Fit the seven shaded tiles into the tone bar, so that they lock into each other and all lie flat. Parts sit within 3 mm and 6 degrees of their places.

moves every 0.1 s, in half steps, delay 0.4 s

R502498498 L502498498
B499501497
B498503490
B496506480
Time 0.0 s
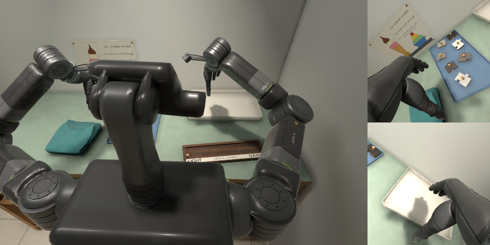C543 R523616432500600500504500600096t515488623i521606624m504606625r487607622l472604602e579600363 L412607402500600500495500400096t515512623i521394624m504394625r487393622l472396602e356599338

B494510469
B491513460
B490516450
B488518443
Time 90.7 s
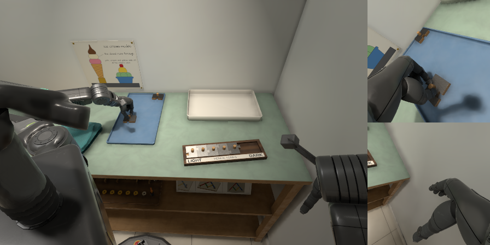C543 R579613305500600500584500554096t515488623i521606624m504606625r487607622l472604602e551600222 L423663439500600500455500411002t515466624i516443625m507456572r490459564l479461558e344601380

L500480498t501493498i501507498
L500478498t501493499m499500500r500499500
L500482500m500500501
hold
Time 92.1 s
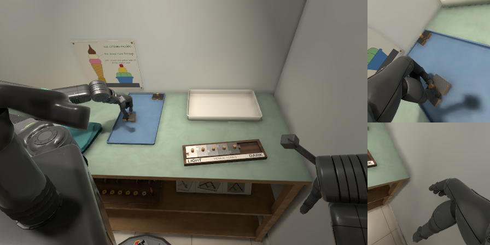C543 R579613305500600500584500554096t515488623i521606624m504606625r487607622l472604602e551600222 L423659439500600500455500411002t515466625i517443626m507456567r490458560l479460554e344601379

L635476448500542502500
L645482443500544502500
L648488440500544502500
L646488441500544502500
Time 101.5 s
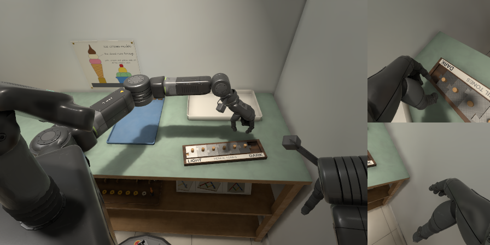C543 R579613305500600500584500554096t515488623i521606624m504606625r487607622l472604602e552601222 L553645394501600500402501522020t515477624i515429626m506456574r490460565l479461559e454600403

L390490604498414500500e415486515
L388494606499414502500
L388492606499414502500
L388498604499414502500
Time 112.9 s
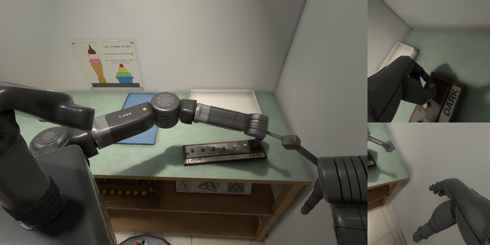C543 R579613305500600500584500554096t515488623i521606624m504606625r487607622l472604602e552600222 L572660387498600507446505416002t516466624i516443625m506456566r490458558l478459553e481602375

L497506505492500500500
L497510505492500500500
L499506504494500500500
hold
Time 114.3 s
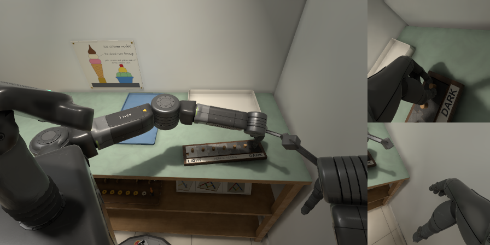C543 R579613305500600500584500554096t515488623i521606624m504606625r487607622l472604602e552601222 L573662388498600500446499416003t515467625i516442627m506456566r490458558l478459553e481604375

Lt500512500i499486500m500499504r500500503l500501504
Lt500511500i500487500m500500504r500500504l500500503
Lm500499504r500500503l500500503
Lm500501505
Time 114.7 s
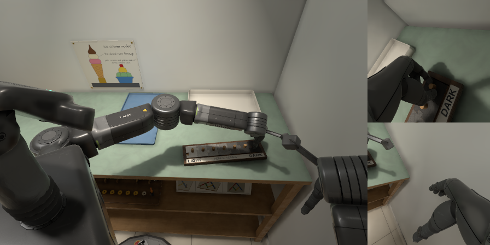C543 R579613305500600500584500554096t515488623i521606624m504606625r487607622l472604602e552600222 L573662388498600500446499416007t515470625i516439626m507456566r490458558l478459553e481604375

Lr500500502
Ll501500501
hold
Lr500501501
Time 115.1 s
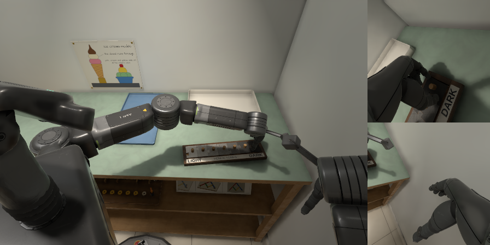C543 R579613305500600500584500554096t515488623i521606624m504606625r487607622l472604602e552600222 L573662388498600500446499416026t515481625i515425626m507455571r490458563l478460557e481604375

Ll500501501
L498490500r500501501
L496480501r500501501
L496454501
L492420502500502500500l501500500e494456510
L479394507500508500500e479440530
L454386516500516500500e455434559
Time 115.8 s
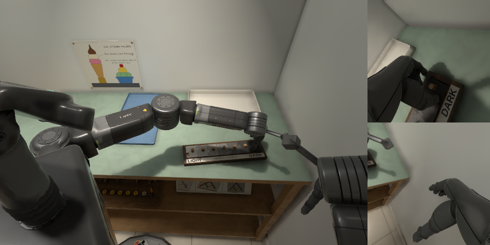C543 R579613305500600500584500554096t515488623i521606624m504606625r487607622l472604602e552600222 L573662388498600500446499416026t515482625i515425626m507457574r490459565l478461559e481604375

L424396527500526498500
L394412539498538499500
L375440544498546500500
L368466548498550500500
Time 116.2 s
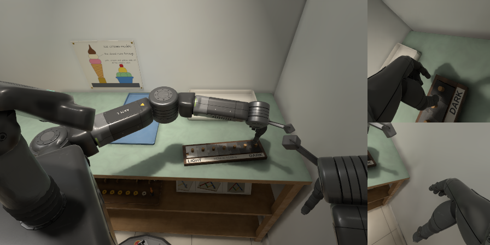C543 R579613305500600500584500554096t515488623i521606624m504606625r487607622l472604602e552601222 L572649388498600501445500417026t515482625i515425626m507457574r490460566l479461559e479597378

L367486546498552500500e348510585
L369500545498550499500e348514567
L384506539498544500500
L407506532498536500500
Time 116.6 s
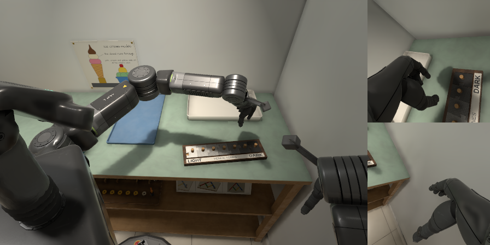C543 R579613305500600500584500554096t515488623i521606624m504606625r487607622l472604602e552600222 L554632395499600501427500431026t515482625i515425626m507457574r490460566l479461559e459588398

L435508522498526500500
L464504513498514500500
L484500504500506500500
L494498500
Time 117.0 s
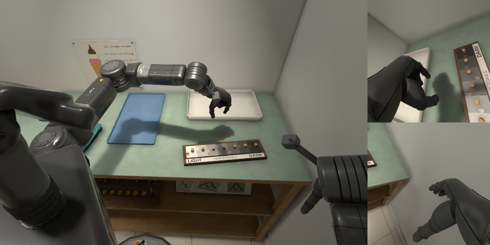C543 R579612305500600500584500554096t515488623i521606624m504606625r487607622l472604602e552600222 L530630403500600501409500458026t515482625i515425626m507457574r490460566l479461559e431590412

hold
hold
hold
hold
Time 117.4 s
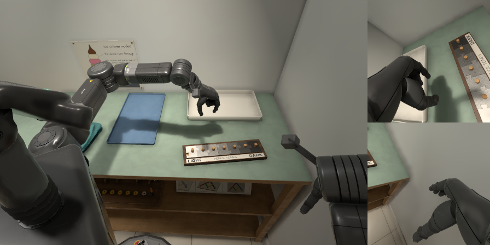C543 R579613305500600500584500554096t515488623i521606624m504606625r487607622l472604602e552600222 L521632406500600500405500470026t515482625i515425626m507457574r490460566l479461559e420592414

L500498498
L501498496
hold
hold
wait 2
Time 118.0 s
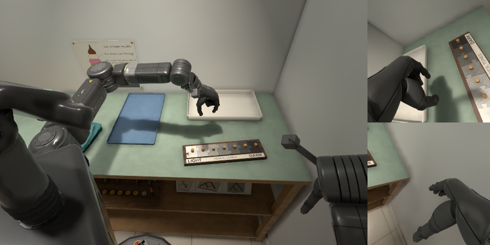C543 R579613305500600500584500554096t515488623i521606624m504606625r487607622l472604602e552600222 L521632406500600500405500470026t515482625i515425626m507457574r490460566l479461559e420592414

hold
hold
hold
hold
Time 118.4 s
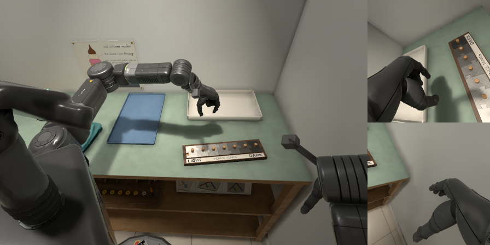C543 R579613305500600500584500554096t515488623i521606624m504606625r487607622l472604602e552600222 L521632406500600500405500470026t515482625i515425626m507457574r490460566l479461559e420592414

hold
hold
hold
hold
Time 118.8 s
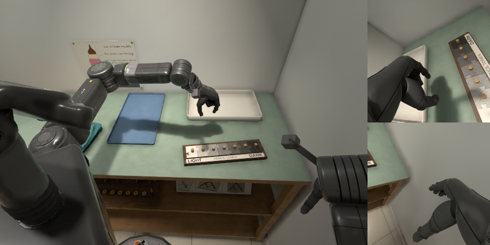C543 R579613305500600500584500554096t515488623i521606624m504606625r487607622l472604602e552600222 L521632406500600500405500470026t515482625i515425626m507457574r490460566l479461559e420592414

done
